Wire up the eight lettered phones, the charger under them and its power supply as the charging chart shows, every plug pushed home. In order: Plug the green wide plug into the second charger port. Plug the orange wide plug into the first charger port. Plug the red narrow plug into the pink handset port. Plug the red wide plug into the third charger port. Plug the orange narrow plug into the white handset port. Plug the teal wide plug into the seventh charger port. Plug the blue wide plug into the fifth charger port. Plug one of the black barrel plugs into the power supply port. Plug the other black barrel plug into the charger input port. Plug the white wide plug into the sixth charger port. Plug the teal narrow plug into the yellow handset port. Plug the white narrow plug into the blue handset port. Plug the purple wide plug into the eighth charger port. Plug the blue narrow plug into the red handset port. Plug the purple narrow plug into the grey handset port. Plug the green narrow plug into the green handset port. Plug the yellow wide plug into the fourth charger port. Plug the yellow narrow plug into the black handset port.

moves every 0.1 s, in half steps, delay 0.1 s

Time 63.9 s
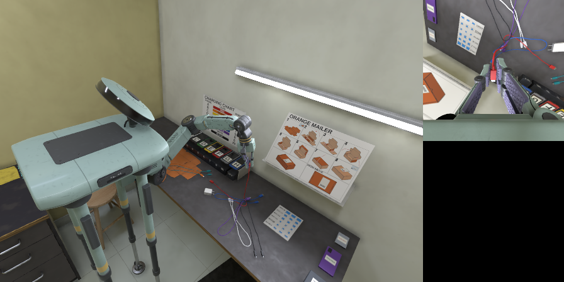C533 R568675479536592489418537543011e480659536

R504372501518572445500e479510516
R504374501525572439500e484516515
R503372499523574432500e492530516
R503376499520572433500e507538511
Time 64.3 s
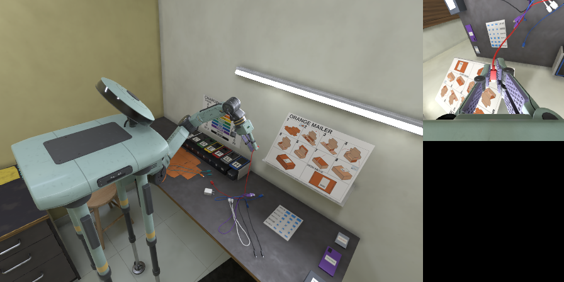C533 R568647479562574473473552581011e477662539

R504374501524566434500e517524500
R503376499528552440500e521500489
R501378496531534445500e514478484
R503384499529516449500e504466484
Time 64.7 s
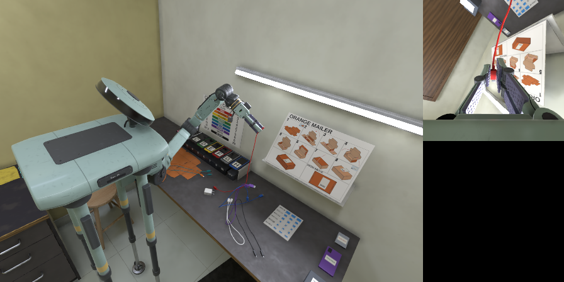C533 R568619479574549454534532588011e481662537

R502388501521506448500e500474489
R502396501512502451500e498486495
R501412503502500458500
R496428505497498467500
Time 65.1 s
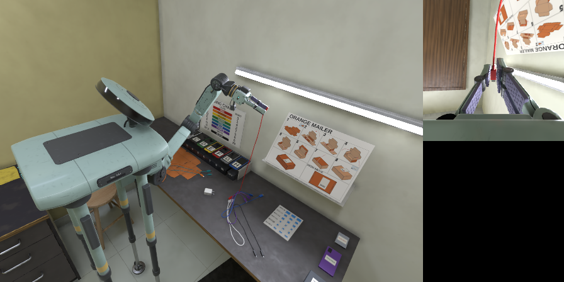C533 R569595479586526455545505589011e481658535

R488454509496496477500
R481474512497496486500
R472488518498496495500
R464496523500494500500
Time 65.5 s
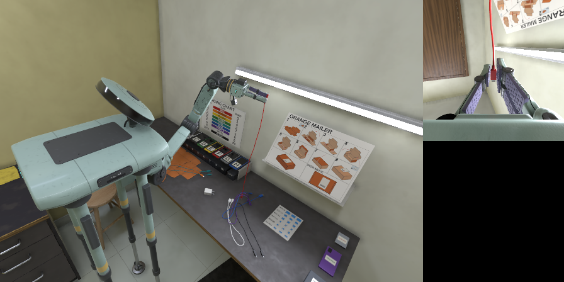C533 R565586481590512457543500590011e479659536

R456500527500492500500
R448502532500490500500
R439502537500490500500e451504523
R431500543499488502500e442502524
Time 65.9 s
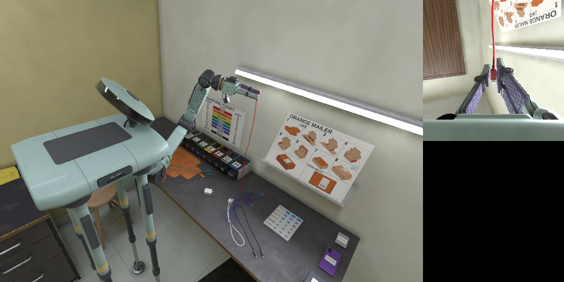C533 R555586487592512463537500593011e471660541

R423498548499484502500e436502523
R418500551499482502500e433502520
R408500558500478500500e423502519
R402500564502474501500
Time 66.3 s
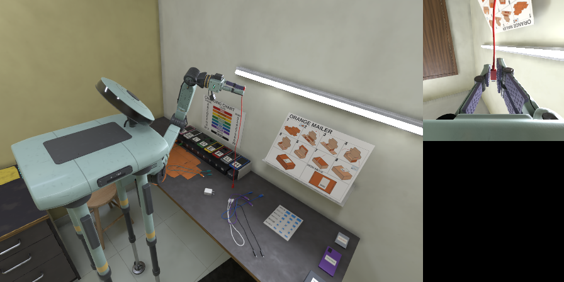C533 R538586498596512475525501597011e455661546

R397500567501468503500
R394500570499464502500
R392500569500462500500e400496500
R389500570500460500500e384494492
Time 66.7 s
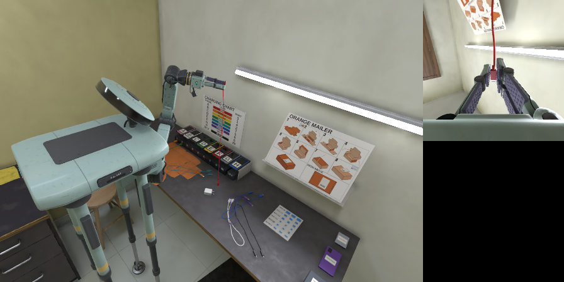C533 R515586513599512499500501600011e435661547

R392500569499458502500e389492483
R389500570501456503500e402492477
R389500570501454503500e408496473
R389500570500452500500e411498470
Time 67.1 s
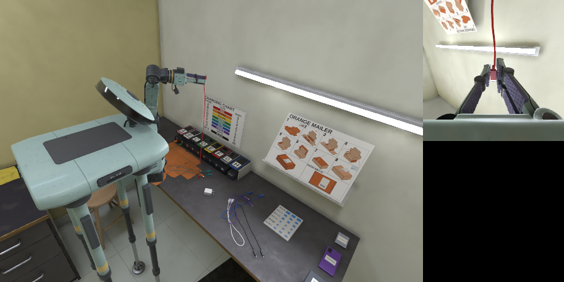C533 R490586528594512531469500595011e413661543

R392498567500452500500
R389498570501452503500e418500462
R389500570501454503500e416504456
R390500568500456500500e421508454
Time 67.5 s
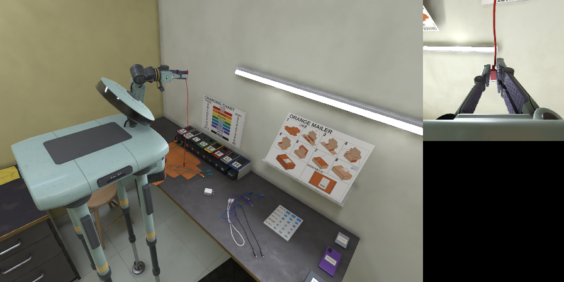C533 R466586543578512562438499578011e395661535

R390500568500460500500e414510443
R388500568500462500500e424510445
R385500564500464500500e446512457
R389502566500466500500e462514469
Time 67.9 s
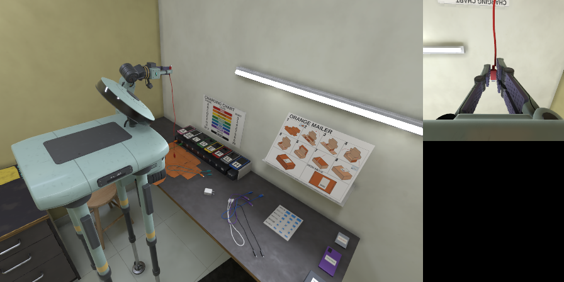C533 R441586558556512582418499557011e379664524

R391500566500468500500e467516473
R393498565500472500500e474514478
R399500561500476500500e479512482
R407500556500480500500e482512485
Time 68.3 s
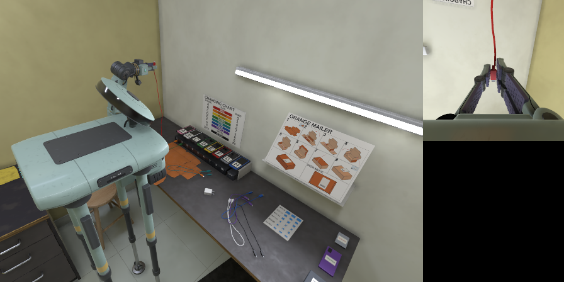C533 R418586572537513592407500538011e373667519

R415500552503482499500e485512488
R423500548503486499500
R434500542500488500500
R440500536500490500500
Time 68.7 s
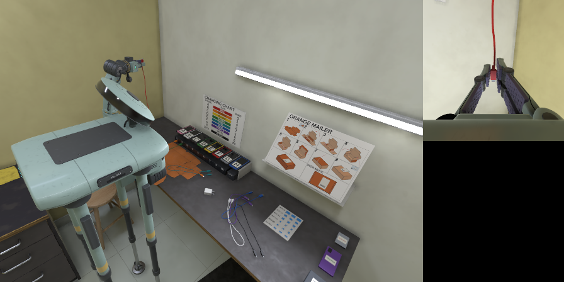C533 R399586583526512596404500526011e371668517

R451500529500492500500
R456500527500492500500
R465498521
R473498516502496501500
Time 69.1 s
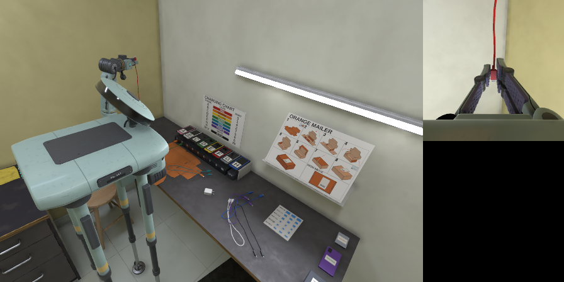C533 R388586590520513597402500521011e371668517

R481500512502496501500
R488502509
R495500502
hold
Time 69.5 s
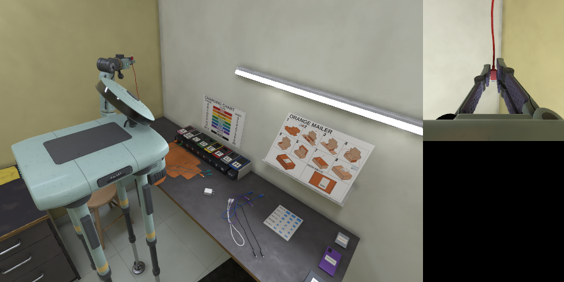C533 R385586592519512597402499519011e371668517

hold
hold
hold
hold
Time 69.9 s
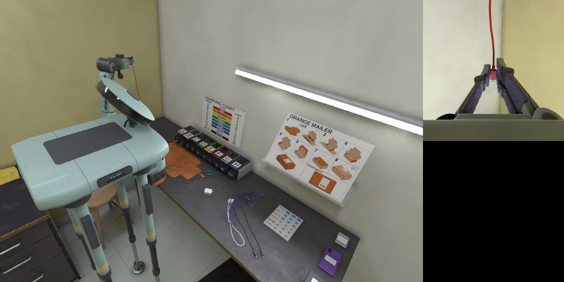C533 R385586592519512598402499519011e371668517

hold
hold
hold
hold
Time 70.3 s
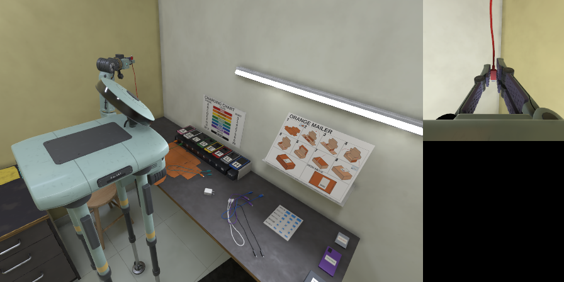C533 R385586592519512598402499519011e371668517

hold
hold
hold
hold
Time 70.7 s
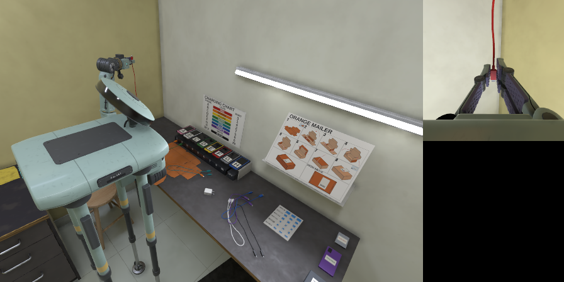C533 R385586592519512597402499519011e371668517

hold
hold
hold
hold
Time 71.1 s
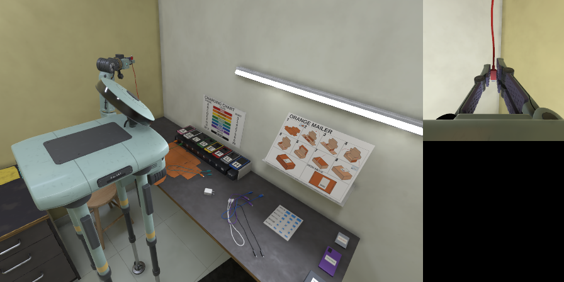C533 R385586592519512597402499519011e371668517

hold
hold
hold
hold
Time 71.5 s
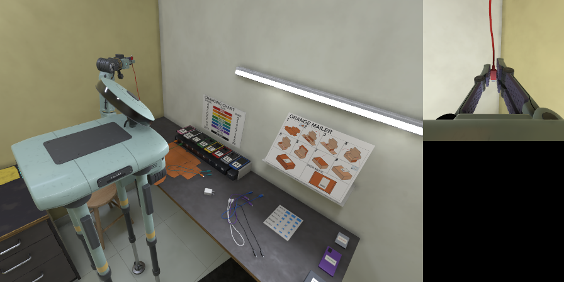C533 R385586592519512597402499519011e371668517

hold
hold
hold
hold
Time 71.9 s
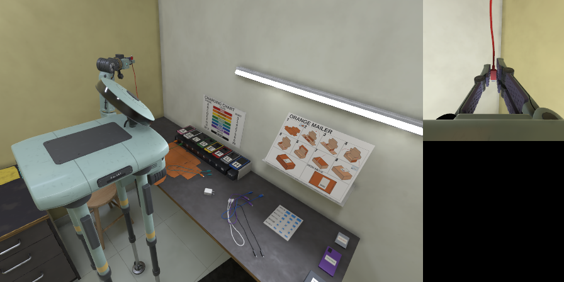C533 R385586592519512597402499519011e371668517

hold
R502514505498500499500e493508495
R503532510496500499500
R506560517494504500500
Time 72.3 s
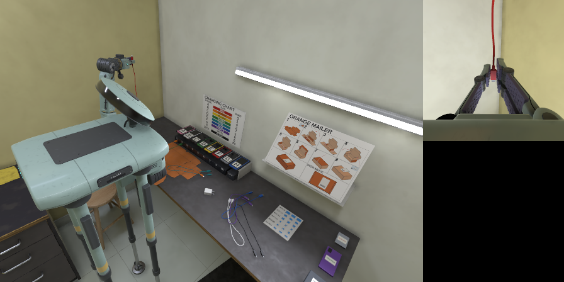C533 R385588593518513597402500518011e370670516

R510584525489506502500
R513604535483506505500
R517614540477506504500e497554508
R521618548467508509500
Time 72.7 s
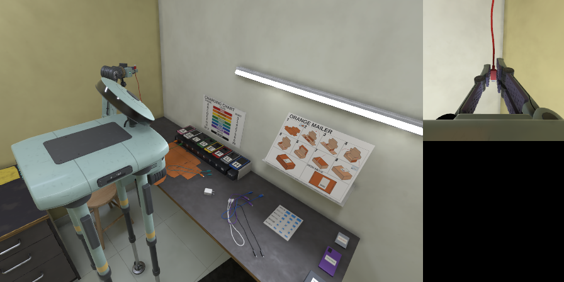C533 R387608599521522595402500522011e369683519

R521614553458510515500
R525612554455510518500
R527612555454512521500
R531612550455514524500e519472518
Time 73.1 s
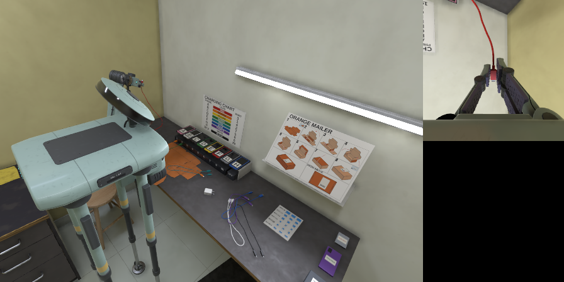C533 R392633610524552582405497530011e373683524

R537612543455516524500e517464513
R539612538455518524500e519458511
R543612535455520524500e528454517
R549608524456518522500e537458522
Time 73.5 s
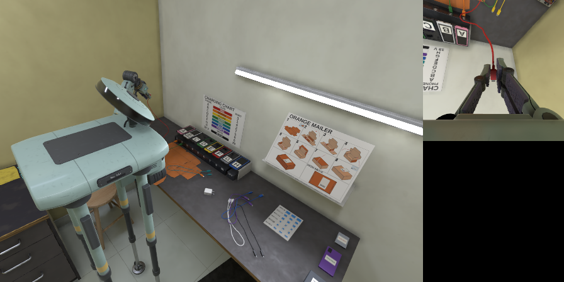C533 R401658620520581555410492544011e378674527

R558610517456518522500e545460527
R560608511458518521500e552474534
R561608507463518520500e556484540
R559608507470514517500e547508534
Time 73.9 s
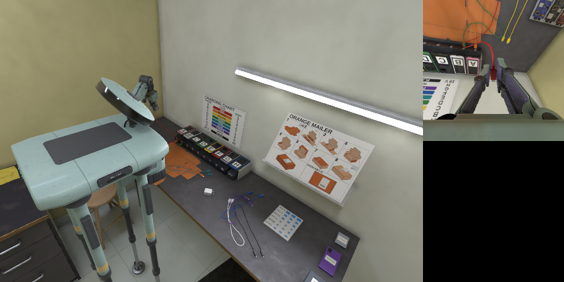C533 R413682624511596524419495558011e389669534

R559608507479512511500e538532535
R559608509485510507500e529546530
R559612509489508507500e525552526
R557610508492506505500e525550524
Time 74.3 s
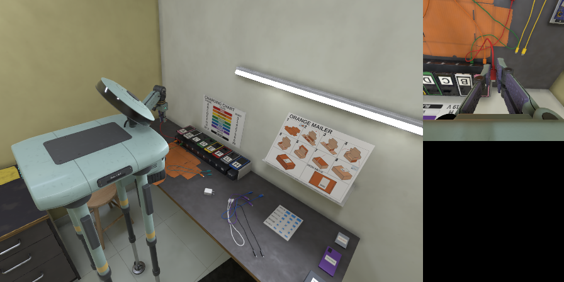C533 R426707625504600507424498565011e396677541

R555608507490506505500e532550522
R545594506492504505500e531544520
R534580506495504502500e521534512
R526552512e523524513
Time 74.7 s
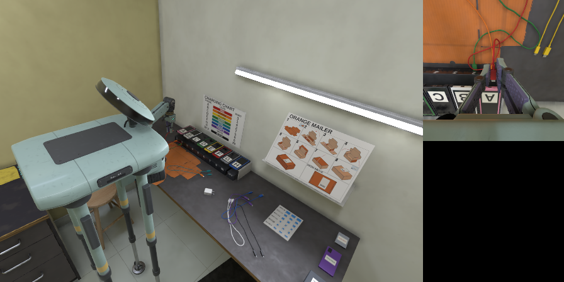C533 R437729627500600500427500568011e403687545

R523526519500500500500e531514514
R520512520e533502514
R513502516
R507500509
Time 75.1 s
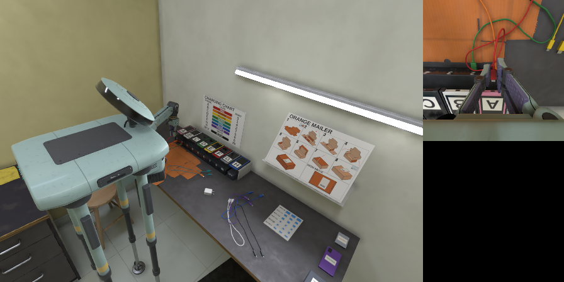C533 R441735630500600499428500569011e409688548

R507500505
hold
hold
hold
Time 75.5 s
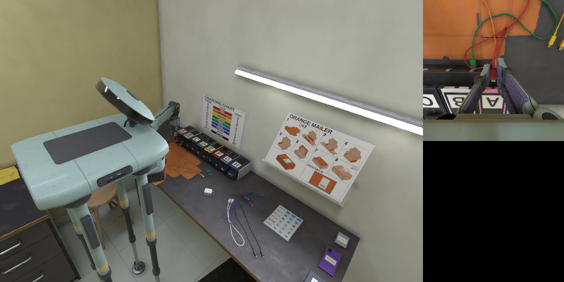C533 R443735631500600500427500569011e410688548

hold
R506500507
R513498511
R516498514
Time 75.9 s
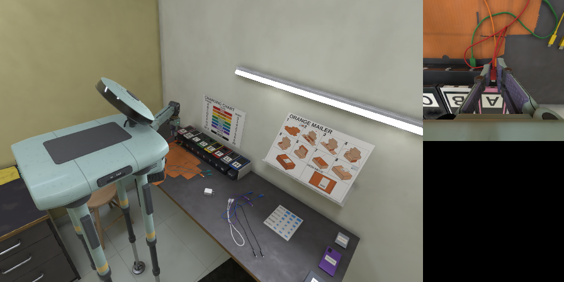C533 R444735632500600500427500569011e413688549

R516500514502502501500
R514500514
R511500510
hold
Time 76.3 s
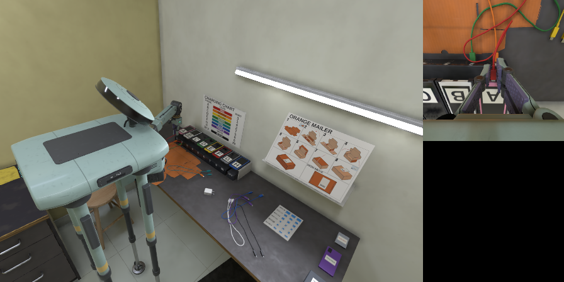C533 R446735635499600500428500569011e418687550

hold
hold
R508500507
R509500510
R511500510
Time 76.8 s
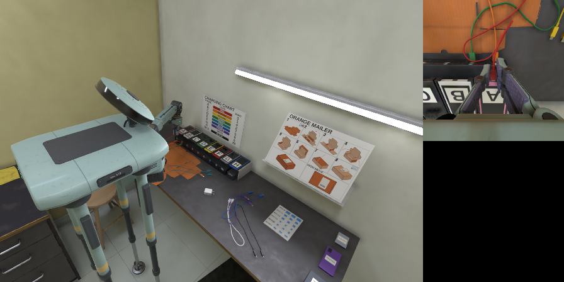C533 R446735635499600499428500569011e420687551

R511500510
hold
hold
R503500503
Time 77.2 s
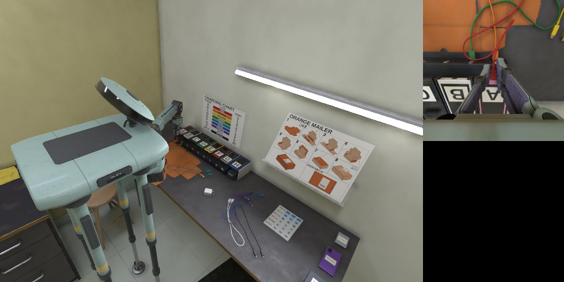C533 R447735636499600499428500569011e421687551

R500500500
R497500497
R498500495
R497500497
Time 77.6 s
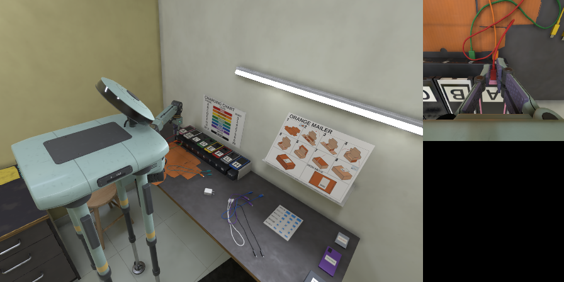C533 R447735635500600501428499569011e418687550

hold
hold
R497498497498500499511
hold
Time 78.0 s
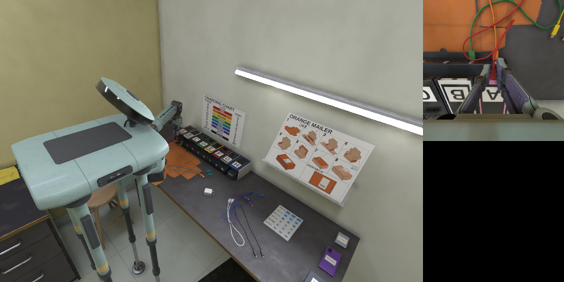C533 R447735635500600501428500569012e418687550

hold
R500500500
hold
hold
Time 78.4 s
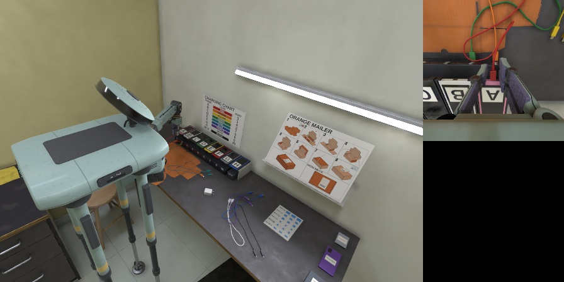C533 R446735635500600500428500569022e418687550

R497498497
R493492491
R489478490500498500505
R492458493500496500500
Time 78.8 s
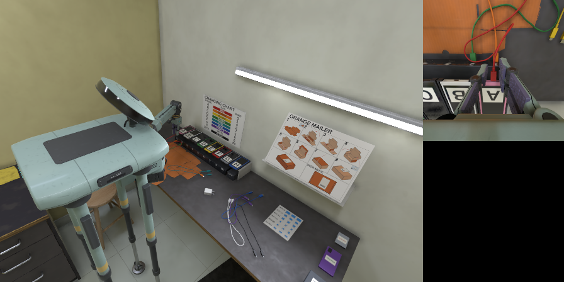C533 R445732634500600500428500569023e415687549

R488458493500484500500
R474478488500466500500e475486493
R456498482499446502500e454498485
R443508475498426499500e440510478
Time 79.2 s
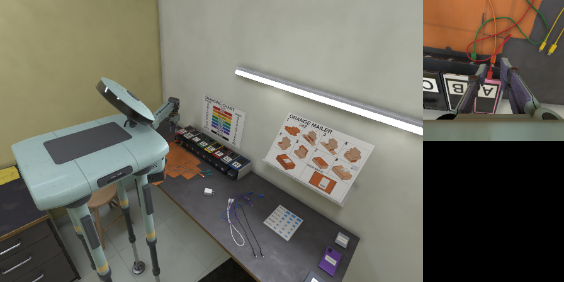C533 R439727631499600500413499549027e409684548

R436510470498414499500e434516471
R433510469500410500500e433516469
R430510470500406500500e437516468
R427512467498402499500e440516467
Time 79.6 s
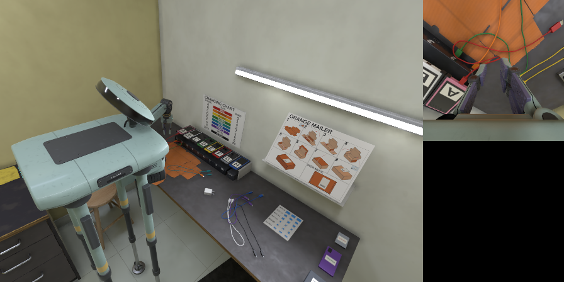C533 R424729624499600501401500483027e395687541

R431512468498406499500e444514467
R429510468500404500500e445514463
R429510468500404500500e449516464
R431510468498406499500e455516465
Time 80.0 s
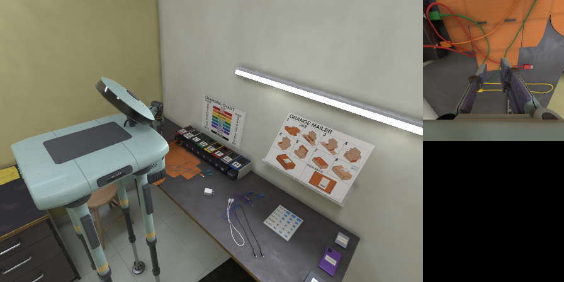C533 R409731617500600501437500422027e383691533

R429510468498404499500e455500460
R429512468498406499500e454488456
R429510468500406500500e458496459
R429510468500404500500e462510463
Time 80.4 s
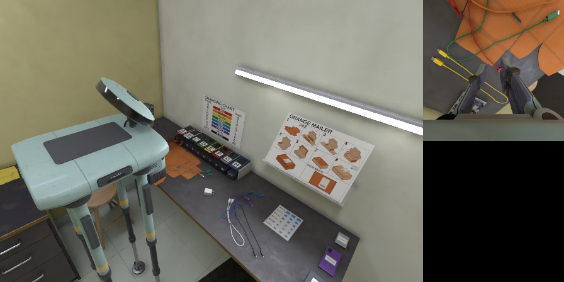C533 R394734610500600500504500400027e373691524

R434510470500412500500e467512462
R443510475500424500500e474508467
R456514480498440499500
R473524488498462499500
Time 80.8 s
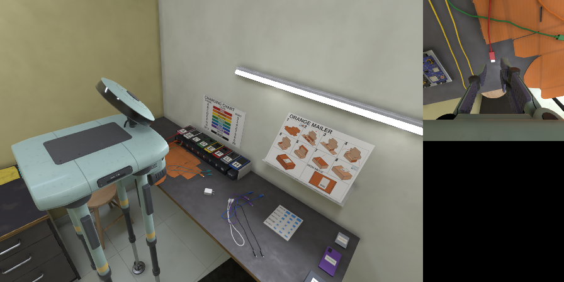C533 R381736604500600500558500419027e367693517

R487530495500482500500
R496524499
R498516499
R500510500
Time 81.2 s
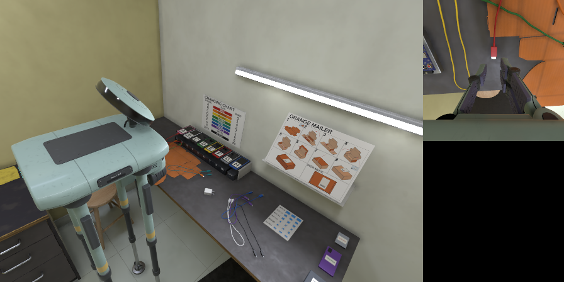C533 R379741604501600500565500424027e366696516

R500506500
hold
hold
hold
R508510507500500500496
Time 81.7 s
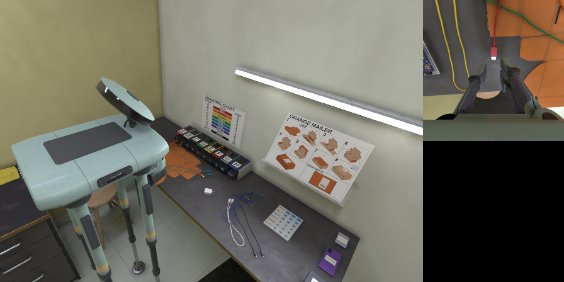C533 R379742604500600500565500424027e366697516

R518520515
R528534521499502502500
R530542524499504502500
R521542518e514514514
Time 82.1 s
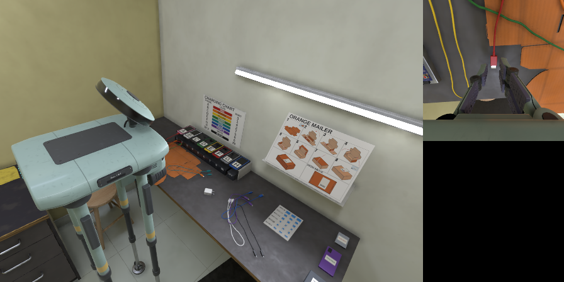C533 R384749608500600500564500423024e369700520

R513536511e507510505
R505526504
R502520501
hold
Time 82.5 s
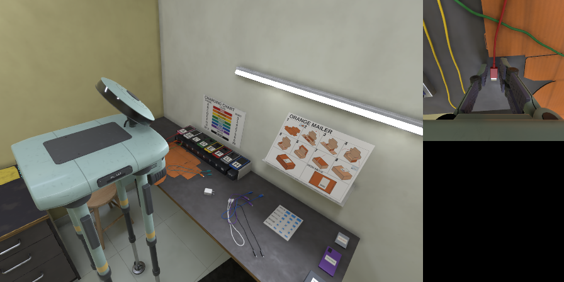C533 R386755609500600500563500423023e371702521

hold
hold
R500500500500500500476
hold
hold
